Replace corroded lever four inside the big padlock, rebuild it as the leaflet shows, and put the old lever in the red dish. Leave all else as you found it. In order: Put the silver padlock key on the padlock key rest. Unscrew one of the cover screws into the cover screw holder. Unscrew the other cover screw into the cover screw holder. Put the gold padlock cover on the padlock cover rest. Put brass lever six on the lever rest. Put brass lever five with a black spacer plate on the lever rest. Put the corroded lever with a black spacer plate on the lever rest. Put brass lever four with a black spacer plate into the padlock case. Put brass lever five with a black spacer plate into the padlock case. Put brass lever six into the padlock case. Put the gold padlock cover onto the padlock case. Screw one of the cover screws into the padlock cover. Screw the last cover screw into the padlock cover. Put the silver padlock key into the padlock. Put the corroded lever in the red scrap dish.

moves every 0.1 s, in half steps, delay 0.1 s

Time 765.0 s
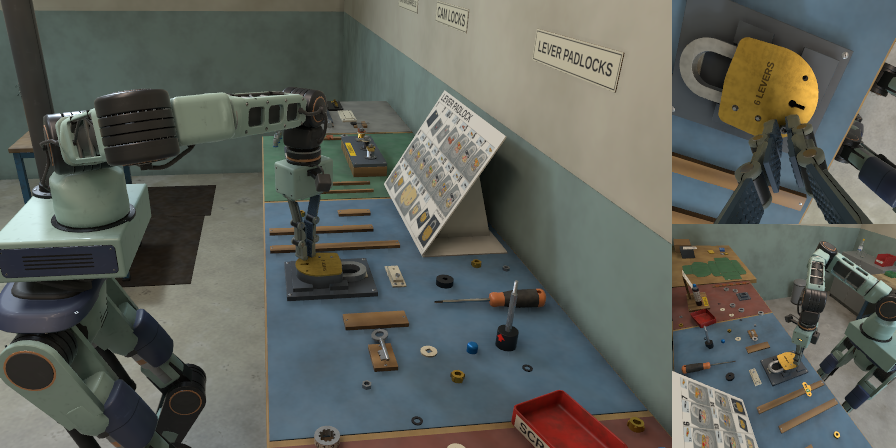C525 R485631502500600501442500418008e437552429

R500502500499396499500
R500502500500400500500e503526494
R499502499500424500500
R499502499500450500500
R499502499500476500500
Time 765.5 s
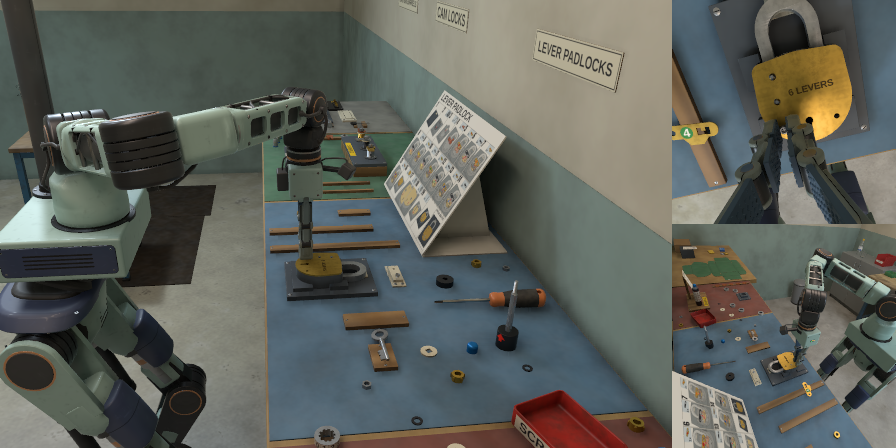C525 R485631502500600501526501404008e438557427

hold
hold
R499502499499500501509
hold
hold
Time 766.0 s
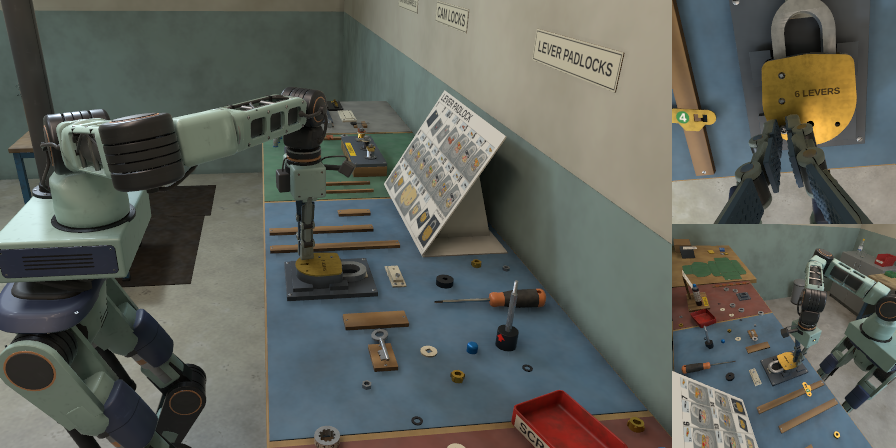C525 R485631502500600501530501405008e438557428

R499502499500502500500
hold
hold
hold
hold
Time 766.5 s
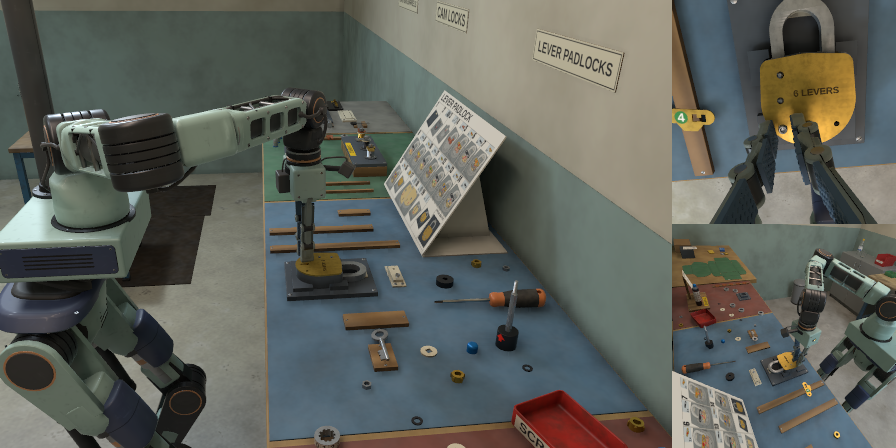C525 R485631502500600501529501404017e438557427

R500498500500502500500
R500498500500516500500e501500501
R500498500500536500500
R501500501500566500500e499488501
R500500500500592500500
R500500500501602501500e496476504
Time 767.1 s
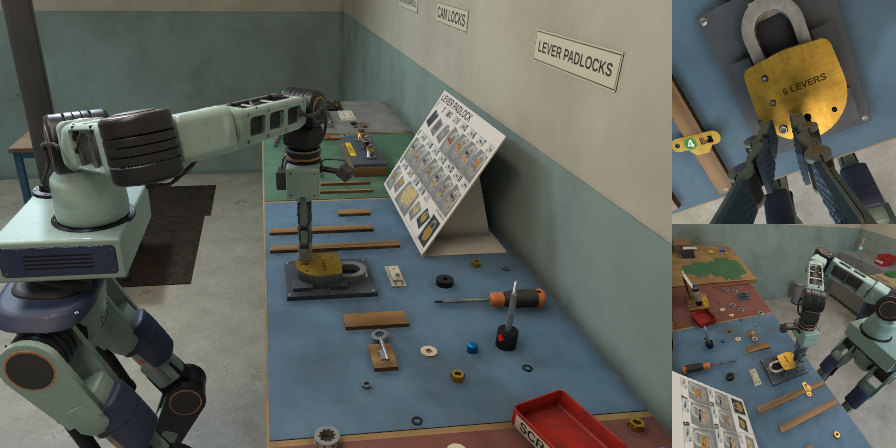C525 R485631502500600500482500402017e438554428

R500500500501604501500
R500500500500604500500e496476504
R500500500500604500500
R501500501501604499500e494472508
R500498500500604500500
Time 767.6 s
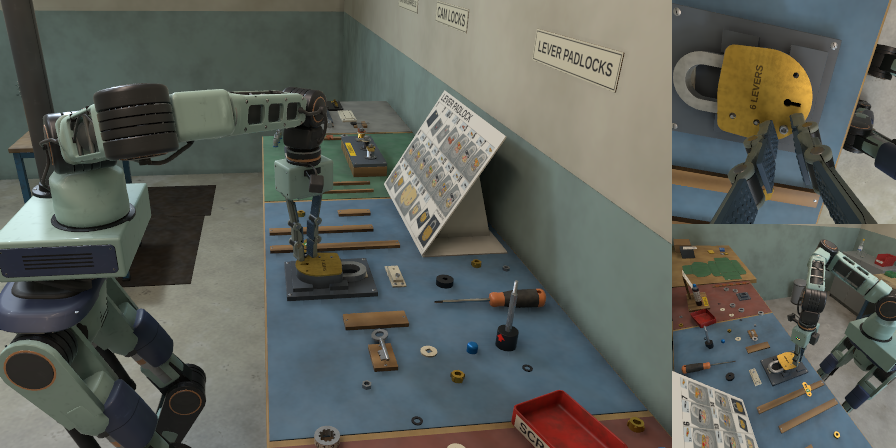C525 R485631502500600500408500462017e436546430

R499500499501604501500e494470508
R500500500503604500500
R500500500501604501500e494470511
R499500501500604500500
R501500501500604500500e494468514
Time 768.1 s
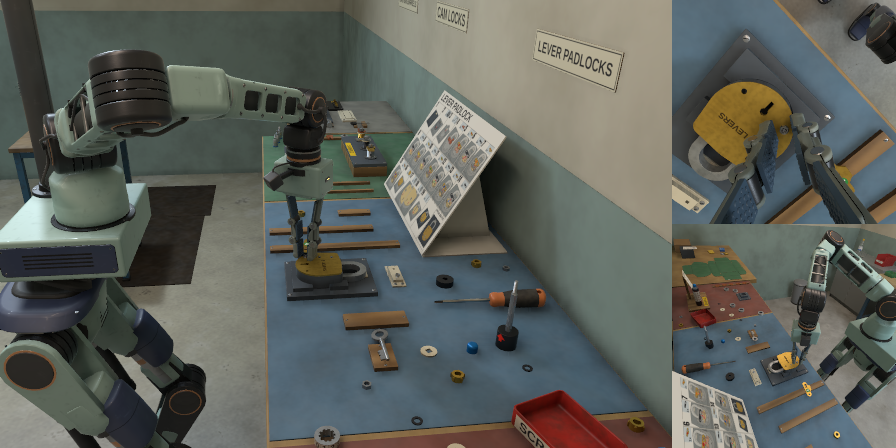C525 R485631502500600500418500557017e435537434

R500500500501604501500
R501500499501604501500e493466518
R500500500500604500500
R499500501500606500500e491462523
R499498501501604499500
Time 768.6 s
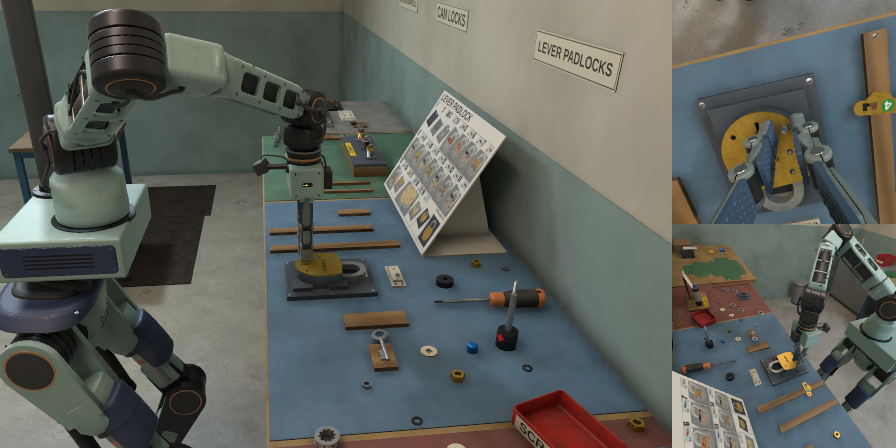C525 R485631502500600500503500600017e433527439

R500500500503604500500e491462525
R500500500501604501500e495466527
R500500500501604501500
R500500500500602500500e492462535
R500500500500604500500
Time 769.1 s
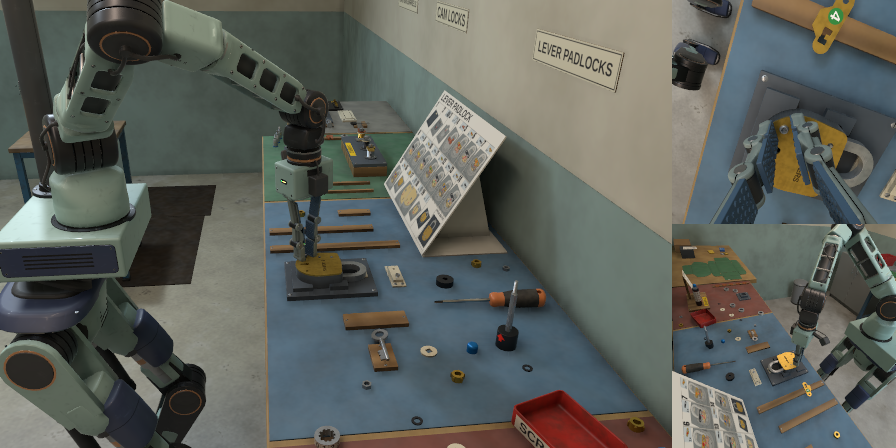C525 R485631502500600501585500552017e431516448

R500500500500604500500e492466538
R500498500500604500500
R500500500500600500500e492470538
R500500500500576500500
R500500500500548500500e495480527
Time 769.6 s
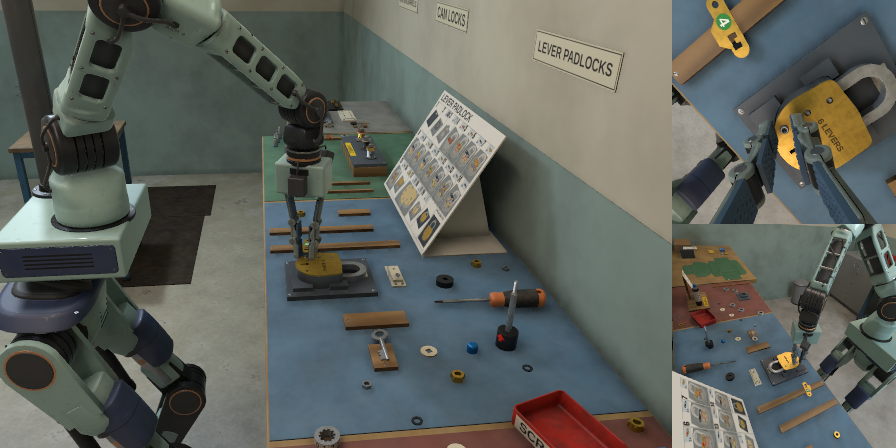C525 R485631502500600500593500465017e429508459

R500500500500524500500
hold
hold
hold
R500500500500500500491
hold
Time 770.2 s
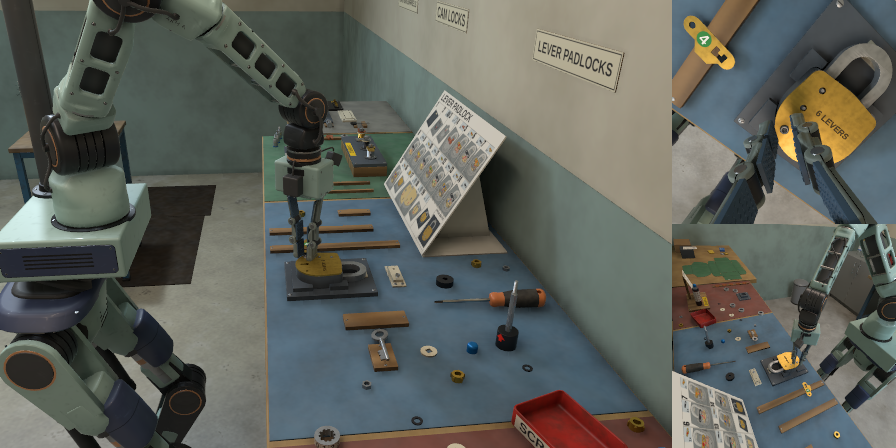C525 R485631502500600500589500455017e429507461

hold
hold
R500500500500496500500
R500500500500482500500
R500500500500464500497
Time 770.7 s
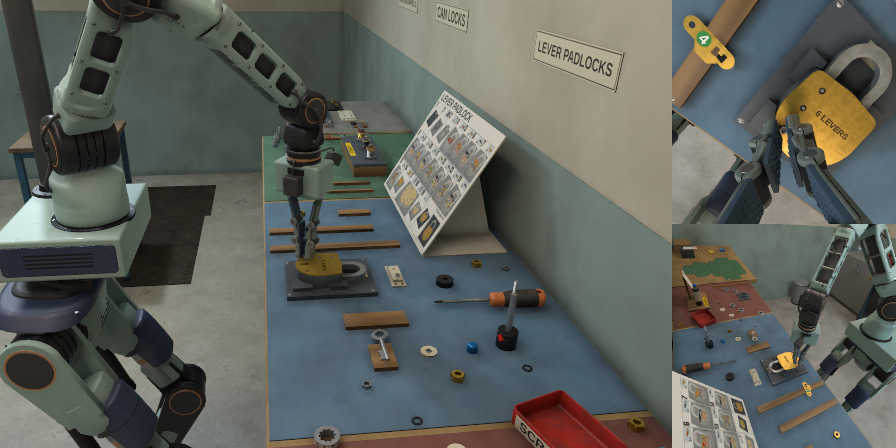C525 R485631502500600500592500460008e429507460

R500500500500436500500
R500500500500410500500e503528460
R500500500500398500500
R500500500500394500500e506536455
R500500500500394500500
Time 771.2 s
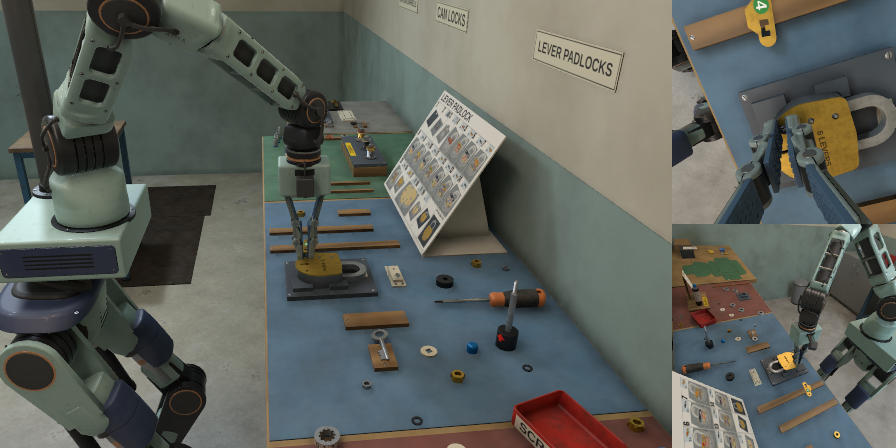C525 R485631502500600500595500530007e431514451

R500500500500396500500e508540456
R500500500500396500500
R500500500500396500500e508540465
R500500500500396500500
R500500500500396500500e508542468
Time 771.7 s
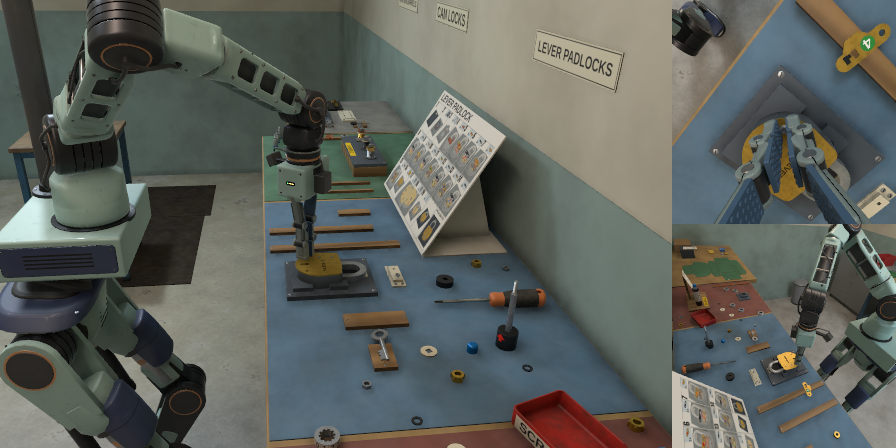C525 R485631502500600500526500596007e433524441

R500500500500396500500
R500500500500396500500e506540475
R500500500500396500500
R500500500500396500500e507540479
R500500500499396499500
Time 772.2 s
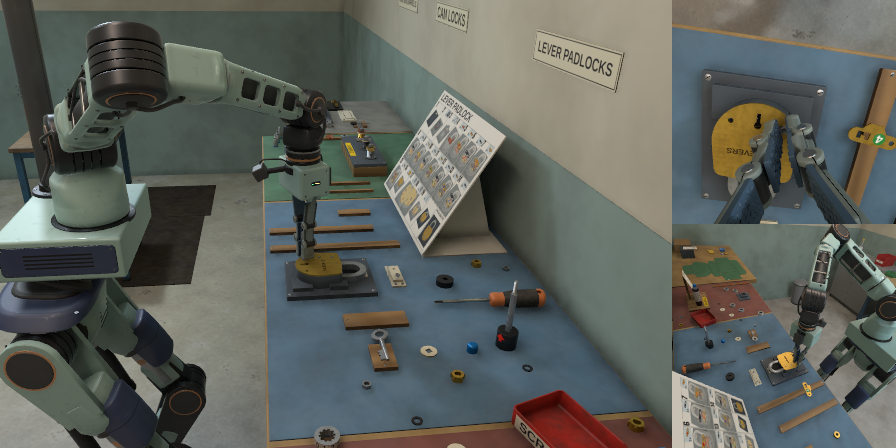C525 R485631502500600501426500568007e434535434

R500500500500396500500e506536483
R500500500500396500500e507540485
R500500500500396500500
R500500500499396499500e506532489
R500498500499396499500
